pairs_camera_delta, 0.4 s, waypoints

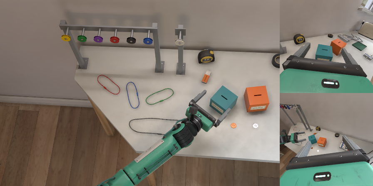R 630 51 1359, -37 -57 73, 87 -48 7, 110. L 300 36 1642, 68 -59 42, 73 59 -35, 110. Camera 1672, -9 -41 -91

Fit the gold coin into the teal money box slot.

R: position x=+0 y=+0 z=+1 | L: position x=-13 y=+10 z=-11 rotation rx=-2.6 ry=-1.7 rz=+1.1 grip=-1
